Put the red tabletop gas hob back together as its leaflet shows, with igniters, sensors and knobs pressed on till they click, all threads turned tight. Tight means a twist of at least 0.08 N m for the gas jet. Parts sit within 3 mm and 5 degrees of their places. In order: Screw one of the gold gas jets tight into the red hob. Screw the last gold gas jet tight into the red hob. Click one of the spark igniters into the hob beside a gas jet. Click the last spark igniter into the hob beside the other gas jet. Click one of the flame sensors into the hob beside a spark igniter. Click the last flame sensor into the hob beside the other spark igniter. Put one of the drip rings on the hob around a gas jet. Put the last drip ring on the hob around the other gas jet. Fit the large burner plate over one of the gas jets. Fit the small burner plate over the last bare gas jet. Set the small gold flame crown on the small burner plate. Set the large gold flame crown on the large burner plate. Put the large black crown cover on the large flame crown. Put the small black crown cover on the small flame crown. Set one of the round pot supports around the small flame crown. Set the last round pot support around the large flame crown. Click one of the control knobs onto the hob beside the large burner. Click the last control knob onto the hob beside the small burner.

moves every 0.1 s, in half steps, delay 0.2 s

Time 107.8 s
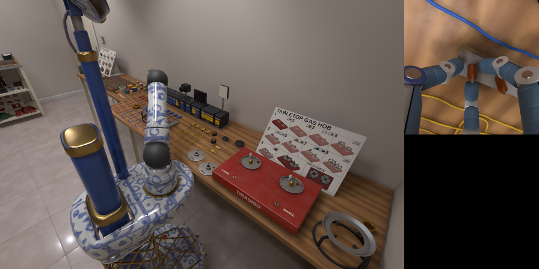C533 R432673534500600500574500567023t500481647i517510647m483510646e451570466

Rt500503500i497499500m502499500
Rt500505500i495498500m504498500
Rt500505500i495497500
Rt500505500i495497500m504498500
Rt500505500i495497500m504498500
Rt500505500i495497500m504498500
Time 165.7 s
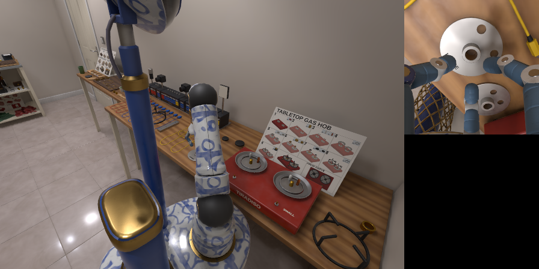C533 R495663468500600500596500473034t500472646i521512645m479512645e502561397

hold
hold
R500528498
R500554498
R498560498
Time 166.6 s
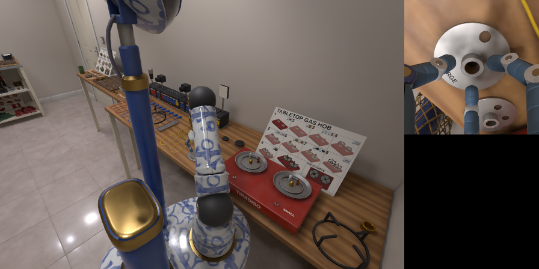C533 R494674467500600499596500473041t500471647i525514646m475514646e501565401

hold
hold
Rt500505500i497498500m503498500
hold
Rt500505500m503498500
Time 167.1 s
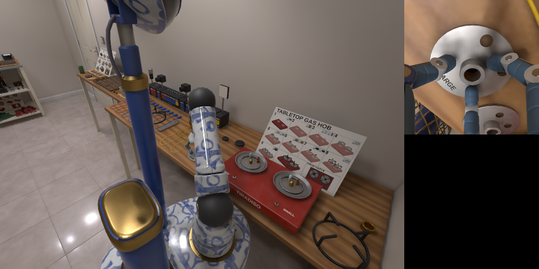C533 R494677467500600500596500473041t500471647i525514646m475514646e501566402

Rt500505500i497498500m503498500
Rt500505500i497498500m503498500
Rt500505500i497498500m503498500
Rt500505500i496498500m504498500
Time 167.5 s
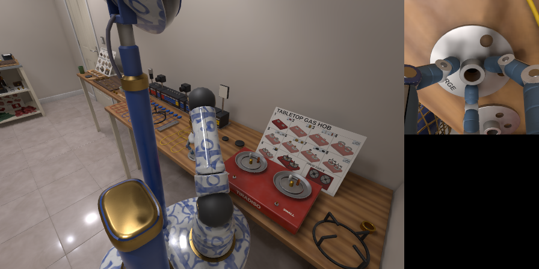C533 R494677467500600500596500473032t500477647i522512646m479512646e501566402

Rt500499500i501500500
Rm504498500
Rt500505498i495497498m503498498
Rt500511496i489494496m508495496
Rt500513495i486492494m511494494
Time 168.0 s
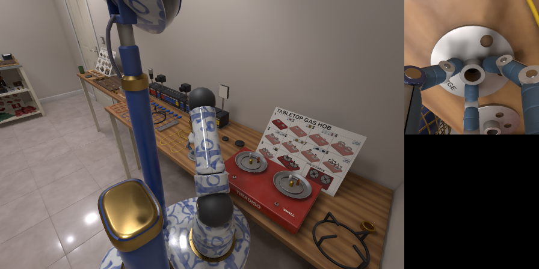C533 R494677467500600500596500473027t500480647i520512647m482510647e501566402

Rt500510496i489493495m510494495
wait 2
R500480500
R502458500
R507436495t500510496i489492495m511493495
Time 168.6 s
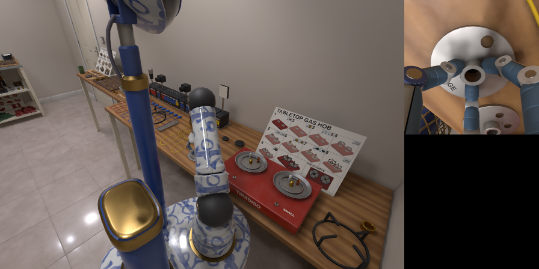C533 R494677467500600500596500473024t500482646i519511646m483510646e501566402

R517422492
R538412483t500511495i487491493m512492493
R559410472500498500500t500513494i485490492m514491492
R581424460
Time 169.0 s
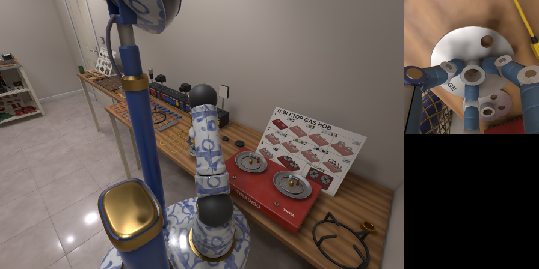C533 R496665467500600500596500473024t500482646i519511646m483510646e502561396

R599444454m514491492
R610464450
R616478448
R618490445
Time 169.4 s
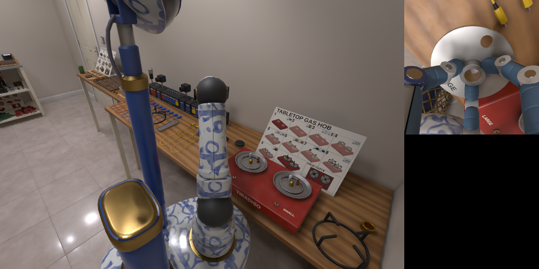C533 R509651461500600501597500474023t500482646i519511646m483510646e509552385

R616498446
R614500446498498498500
R610498448
R601498454
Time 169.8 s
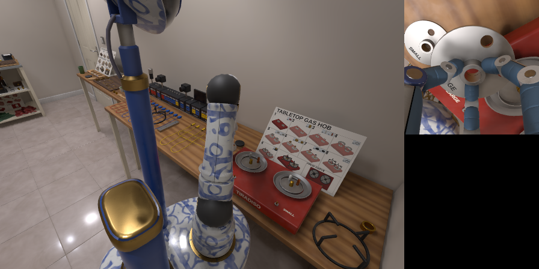C533 R536647448499600501597501474023t500482646i519511646m483510646e517548377

R585500460
R564500469
R546498480
R527498488
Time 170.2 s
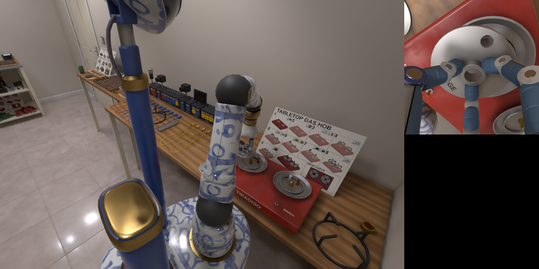C533 R557647439499600500597501475023t500482646i519511646m483510646e523547374

R513500494
R506500497i485489492m513490493
hold
R500498500
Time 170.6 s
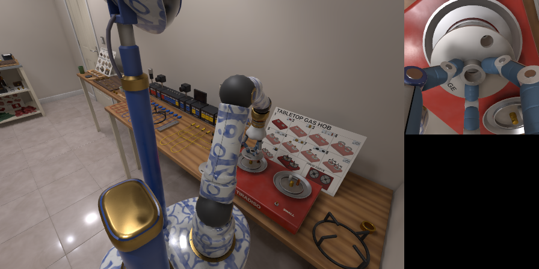C533 R564647436500600500597500475023t500482646i519511646m483510646e525547374

hold
R498500500
R498510498502498500500
R498520498
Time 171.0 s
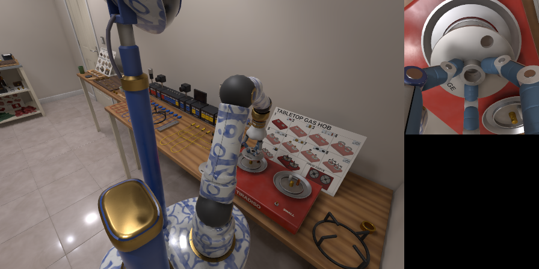C533 R564647436500600500597500475023t500482647i518510646m483509646e525547374

R498524498502498502500
R500524500
R500522500
R500520500
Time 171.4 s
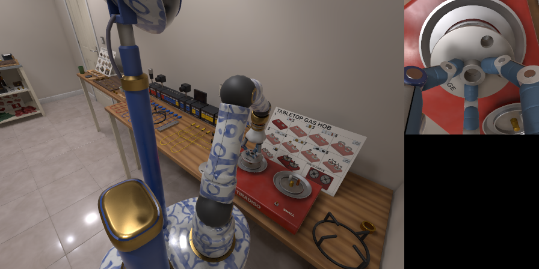C533 R563651435499600501597501476023t500482647i518510646m483509646e525548375

R500520500
R500520500
R502518500
R500516500
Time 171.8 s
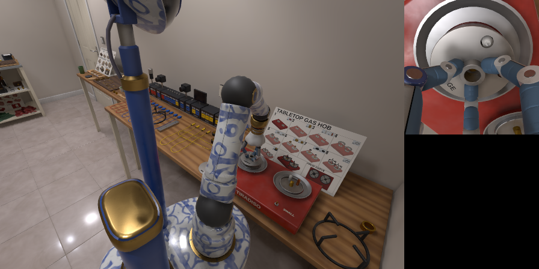C533 R563656436499600501597501476023t500482647i518510646m483509646e526549377

R500512500
R500510500
hold
hold
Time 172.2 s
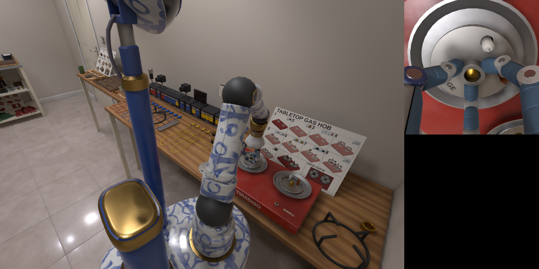C533 R563659436499600501597501476023t500482647i518510646m483509646e527550378

Rt500510496i489492495m510492495
Rt500503499i496497499m504497499
Rt500499500i501500500m499500500
Rt500499500i501500500m499501500
Rt500498500i501501500m498501500
Rt500498500i502501500m498501500
Rt500493500i505503500m495503500
Rt500491499i506504499m493504500
Rt500491500i504503500m493504501
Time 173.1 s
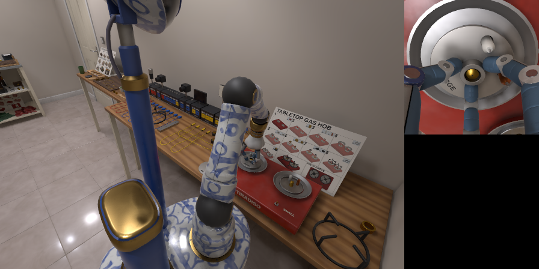C533 R563660436499600501597501476028t500479647i521512647m481511646e527550379

Rt500496500i501501500m494504501
Rt500501500i499499500
Rt500502500m496503501
hold
Ri499500500
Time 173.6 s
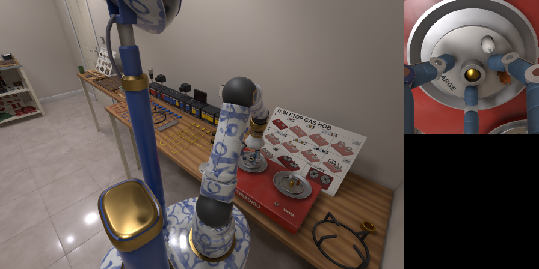C533 R563660436499600501597501476042t500471646i525514646m475514646e527550379

hold
R500498498
R500482498m498502501
R496462501m499501501
R476448503m503498500
R450444505
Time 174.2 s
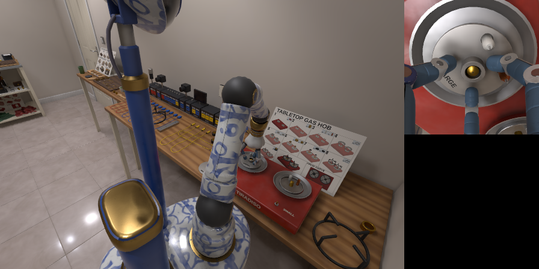C533 R563657435499600501597501476043t500472646i524514646m473516647e527549378

R414456508498500498500
R389472511
R373488514496500499500
R369498514
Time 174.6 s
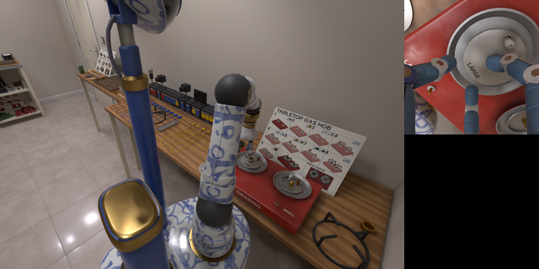C533 R550647437501600501597500476040t500472646i524514646m475514647e521546371

R371514514498500498500
R379530513498500498500
R400552510496500499500
R430564506
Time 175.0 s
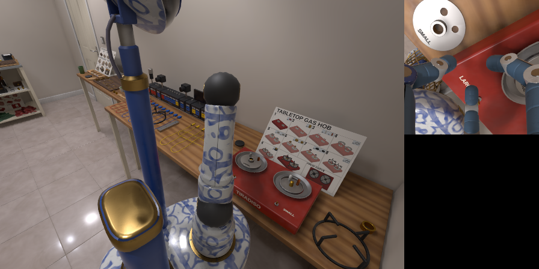C533 R524648439503600499597497476040t500472646i524514646m475514647e514544369

R462560503498500500500
R482546502
R494530501
R498516500
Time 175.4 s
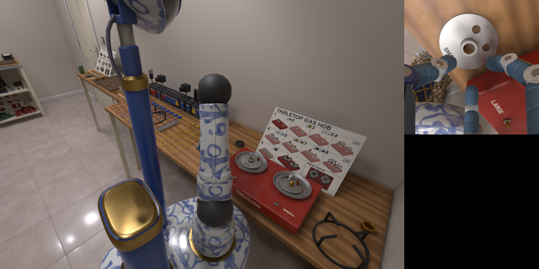C533 R511660440504600496597495476040t500472646i524514646m475514647e509547377

R500506500500500500500
hold
hold
hold
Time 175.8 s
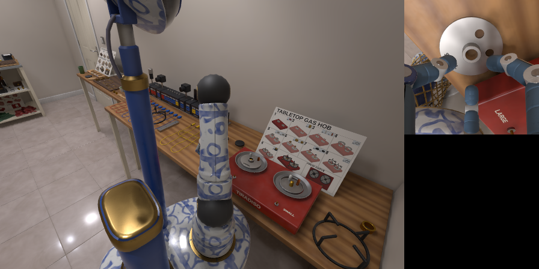C533 R510663441504600496597495476040t500472646i524514646m475514647e509549380

R502526498
R501552496500502500500
R502558498
R502548498
R502534498
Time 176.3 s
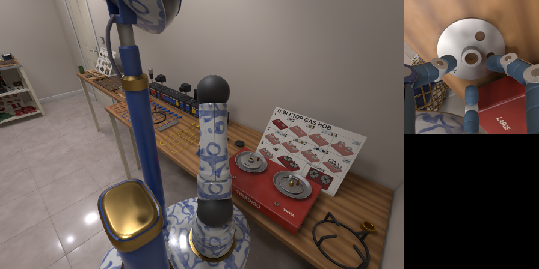C533 R510669440504600496597495476040t500472646i524514646m475514647e509550383

R500522498
hold
R500502500
hold
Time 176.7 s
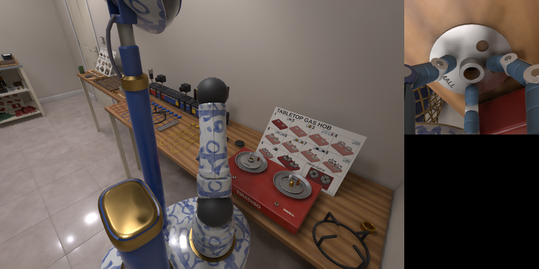C533 R511677440504600496597495475040t500472646i524514646m475514647e508553387

hold
Rt500504501i496498501m505497500
hold
Rt500504500i496497500m505497500
Rt500505500i495497500m505497500
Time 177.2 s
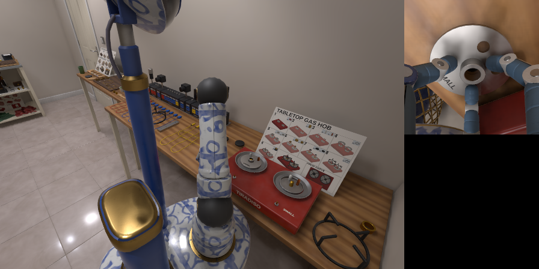C533 R510677440503600496597496475036t500474647i523513647m477513647e508553387

Rt500505500i495497500m505497500
Rt500505500i499499500m505497500
Rt500505500i500500499m501499499
Rt500504498i492495496m507496496
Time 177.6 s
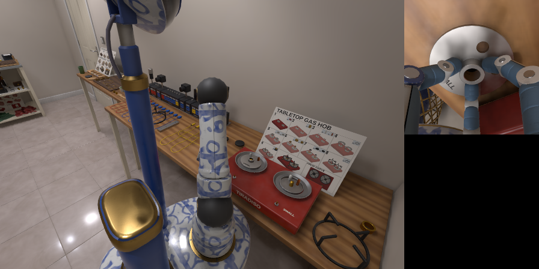C533 R511677440504600497597496475026t500479647i519511648m482510648e509553387

Rt500509496i485491493m513493493
Rt500512494i480489490m518489490
hold
Ri482490491m517490491
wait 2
R500482498
R500460500
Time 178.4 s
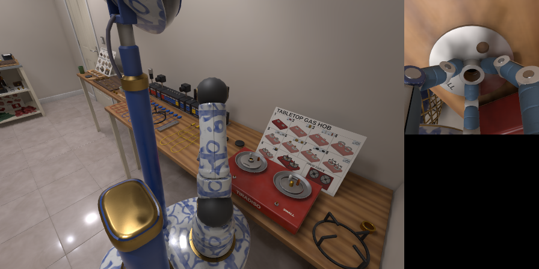C533 R511677440504600497597496475023t500481646i518510647m484509646e508553387

R500434500
R502418498
R511404490
R524394483
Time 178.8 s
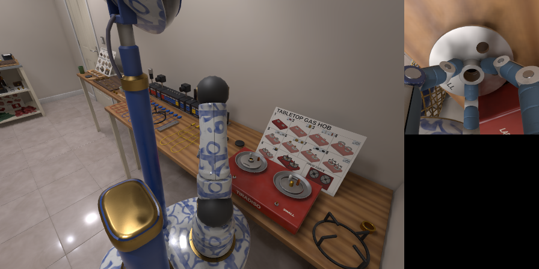C533 R510669440504600497597495475023t500481646i518510647m483509646e509550383

R542396468
R560410453
R578438437
R591462429
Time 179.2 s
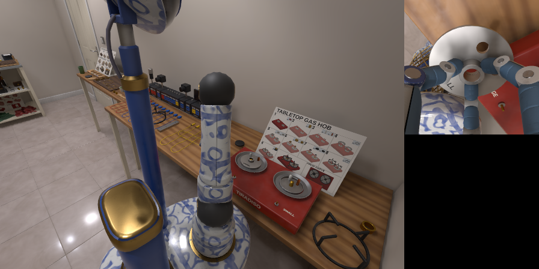C533 R515648436504600497597496475023t500481646i518510647m483509646e511544368

R601482426
R605494427
R608500433
R611502438
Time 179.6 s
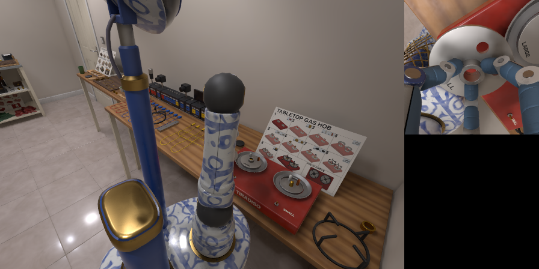C533 R533639423503600497597496475023t500481646i518510647m483509646e514540353

R616500446
R618500451
R622500461
R625502467
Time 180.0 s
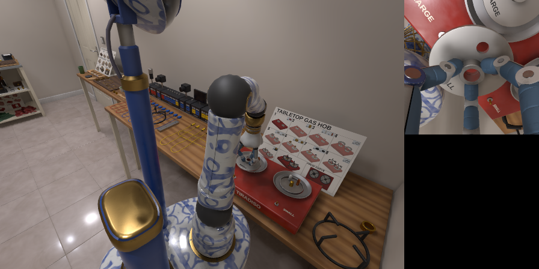C533 R556639410503600497597497475023t500481646i518510647m483509646e516540349

R623504471
R619506473499500496500
R606514479t500512494i483491491m518492491
R588522482e543522549
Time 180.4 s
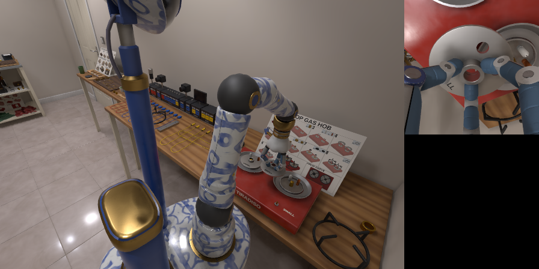C533 R581640403502600497597497475023t500481646i518510647m483509646e523542357

R563528487
R537528493
R518520496
R508510499
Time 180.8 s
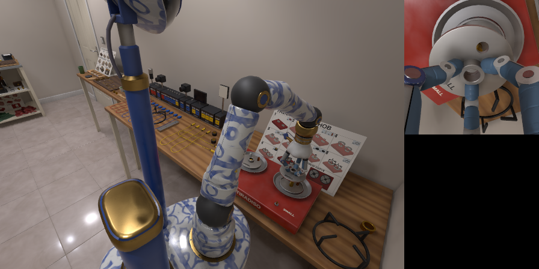C533 R599644399503600497597496475023t500481646i518510647m484510646e532546367

hold
hold
R500500500
hold
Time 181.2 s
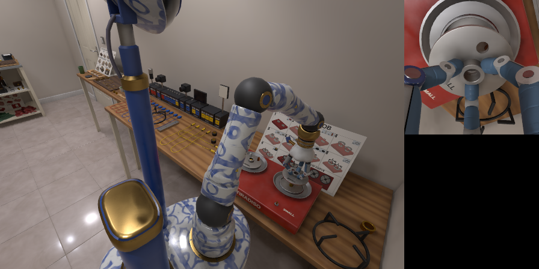C533 R602647399504600497597496475023t500481646i518510647m484510646e534547368

hold
hold
R498510500502502498500
R496520503
R496524503
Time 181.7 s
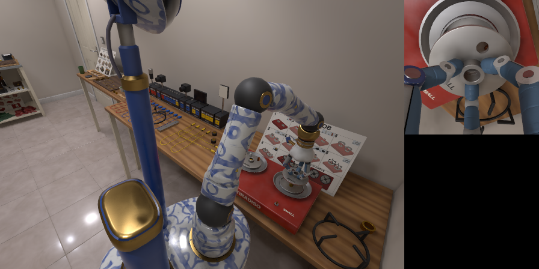C533 R602647399504600497597495475023t500481646i518510647m484510646e534547368

R498524500
R500522500
R500520500i482492492m517491491
R500520500
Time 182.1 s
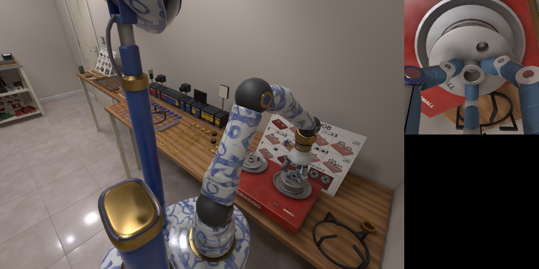C533 R601652399505600497597495474023t500481646i518510647m484510646e535548370

R500520500
R500518500502500500500
R500516500
R500512498
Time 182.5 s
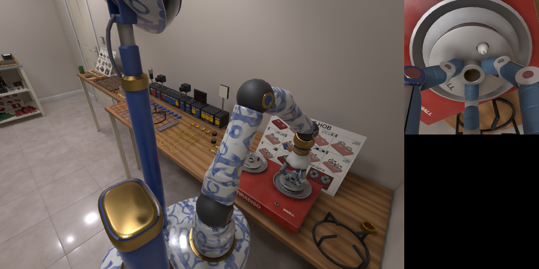C533 R601657399505600497597495474023t500481646i518511647m484510646e536549371

R500510500
hold
hold
R500500500t500509496i486493493m513493493
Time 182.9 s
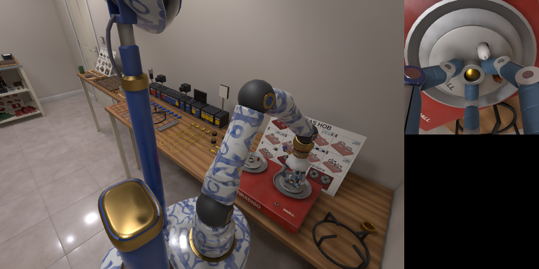C533 R601659399505600498597495474023t500481646i518511647m483510646e537550372

Rt500503499i495497498m505498498
Rt500499500i501500500m499500500
Rt500499500i501501500m499501500
Rt500498500i501501500m499501500
Rt500498500i502501500m498501500
Rt500494500i505503500m495503500
Rt500492501m495503500
Rt500491501
Rt500492501i501500499
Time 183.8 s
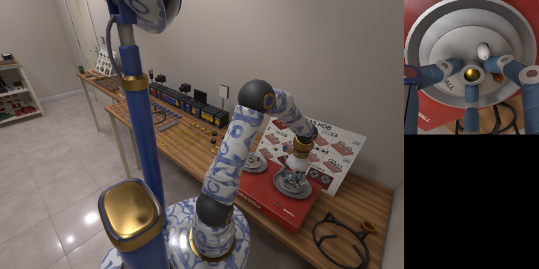C533 R601659399505600498597495474033t500477646i522513647m479512647e537550372

Rt500493501
hold
hold
hold
R500484500t500489501i507504500m493504500
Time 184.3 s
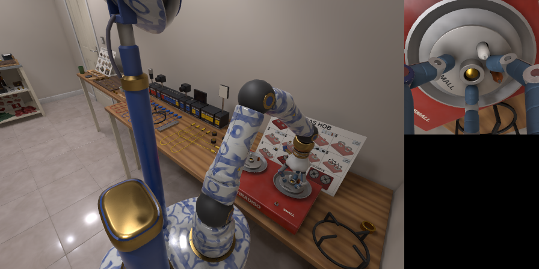C533 R601659399505600498597495474041t500470646i524514646m476514647e537550372

R502464498t500488501
R518452485500502500500t500495500
R541452472500504500500t500503500
R566464454500508500500
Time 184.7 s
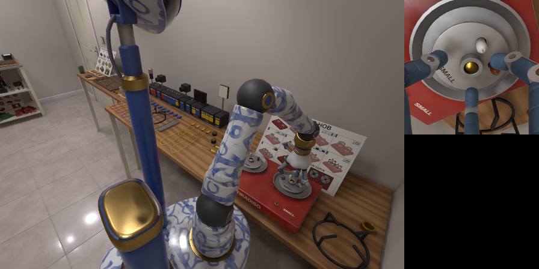C533 R601654399505600498597495474056t500459647i529517646m471517647e536549371

R585480442498514498500
R596490434498518498500
R600494432500520498500
R599498430502520498500
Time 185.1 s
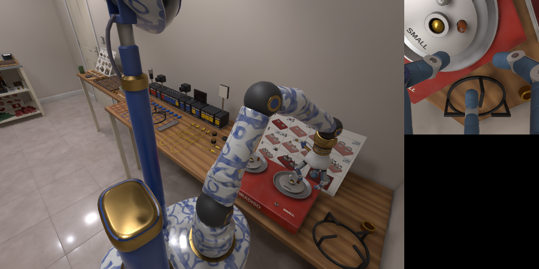C533 R616648389505600497594495467056t500464647i531518646m469518647e541550369

R600500432500520498500
R602506431499520496500
R600510432499522496500
R596520434499522496500
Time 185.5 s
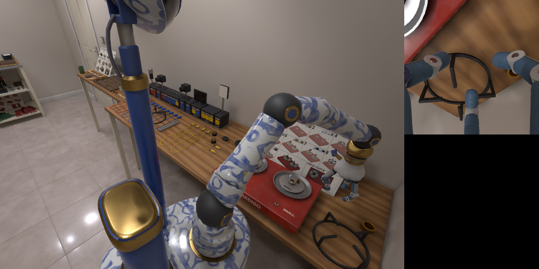C533 R637648375504600497588495454056t500464647i531518646m469518647e555558369

R591530439499520496500
R576544449499520496500
R557550462501520496500
R533548479501516496500
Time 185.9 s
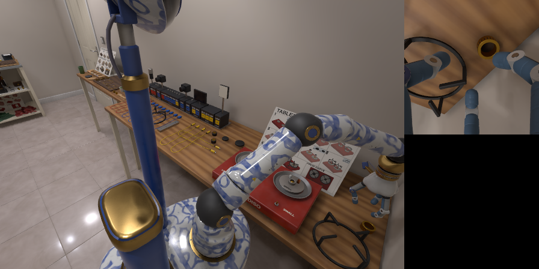C533 R657653361505600496580493441056t500464647i531518646m469518647e572571366

R515540492499510496500
R506526499500504498500
R502514500
hold
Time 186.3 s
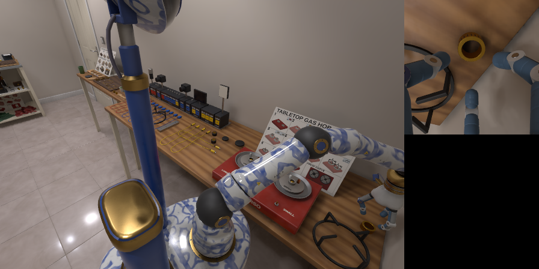C533 R663662357506600495574492433056t500464647i531518646m469518647e580580363

R500500500
hold
hold
R503528504502500502500
R503554508503500504500
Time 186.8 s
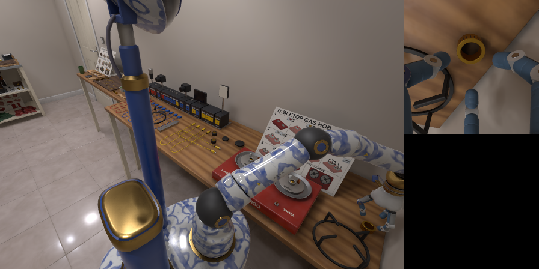C533 R663663357506600495574492433056t500464647i531518646m469518647e580581363

R505562505
R502548500
R500534498
R500522498
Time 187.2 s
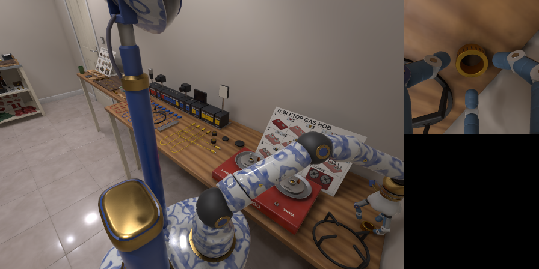C533 R664672358504600496574495433056t500464647i531518646m469518647e583586363

R502510500
hold
hold
hold
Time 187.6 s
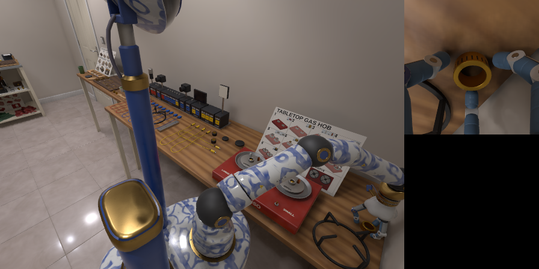C533 R664677358504600496574494433056t500464647i531518646m469518647e584588363

Rt500506500i496498500m505497500
hold
Rt500506500i496498500m505497500
Rt500506499i496497500m505497499
Rt500506500i496497500m505497500
Rt500503500i496498500m501499500
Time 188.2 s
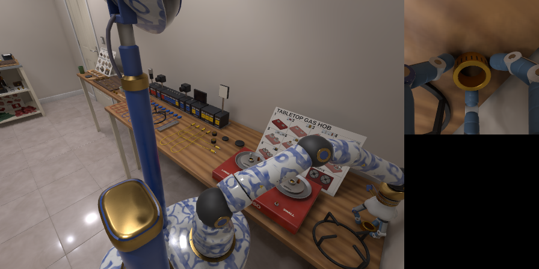C533 R664677358504600497574494433046t500470647i527516646m474515647e584588363

Rt500502499i498499499m503498499
Rt500507497i491495497m510494496
Rt500510496i488493495m513492494
hold
hold
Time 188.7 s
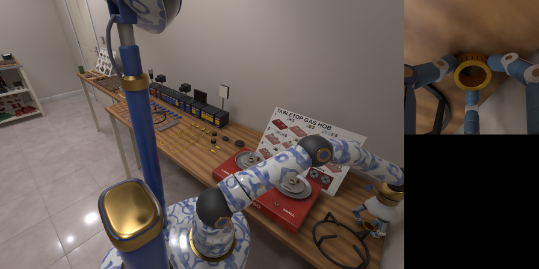C533 R664677358504600497574494433040t500473647i525515646m476515647e584588363

hold
R498480500
R496458503
R491436505500498500500
